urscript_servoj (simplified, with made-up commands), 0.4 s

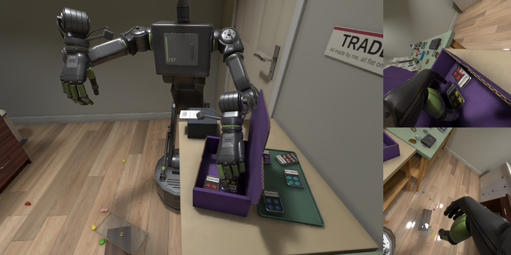R joints 72 43 -44 101 64 -109 42, 500 -237 214, -24 0 -97, 97 0 -24, 36, tips 15 21 124, 21 72 125, 4 72 125, -12 73 122, -28 75 109. L joints 45 21 -26 83 17 -80 0, 633 238 41, 8 28 -96, -97 26 0, 50, tips 15 -3 124, 15 -91 126, 6 -44 74, -10 -40 64, -21 -39 59. Torso joints 433. Base. Camera 1027 172 481, -82 -11 -56, -13 99 0
right: servoj([1.2640, 0.7483, -0.7599, 1.7677, 1.1098, -1.9086, 0.7299])
right: rq_move(160)
right: set_thumb([0.015, 0.021, 0.124])
right: set_index([0.021, 0.072, 0.125])
right: set_middle([0.004, 0.072, 0.125])
right: set_ring([-0.012, 0.073, 0.122])
right: set_little([-0.028, 0.075, 0.109])
left: servoj([0.7828, 0.3606, -0.4526, 1.4416, 0.3048, -1.3908, 0.0045])
left: rq_move(123)
left: set_thumb([0.015, -0.003, 0.124])
left: set_index([0.015, -0.091, 0.126])
left: set_middle([0.006, -0.044, 0.074])
left: set_ring([-0.010, -0.040, 0.064])
left: set_little([-0.021, -0.039, 0.059])
set_torso([0.433])
set_base([0.000, 0.000, 0.0000])

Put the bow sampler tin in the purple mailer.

right: rq_move(159)
right: set_thumb([0.015, 0.021, 0.125])
right: set_middle([0.004, 0.073, 0.126])
right: set_ring([-0.012, 0.072, 0.122])
right: set_little([-0.027, 0.075, 0.109])
left: servoj([0.9023, 0.3637, -0.4426, 1.5617, 0.3101, -1.5957, 0.0165])
left: rq_move(122)
left: set_ring([-0.010, -0.040, 0.066])
left: set_little([-0.021, -0.040, 0.060])
set_base([0.000, 0.000, 0.0001])
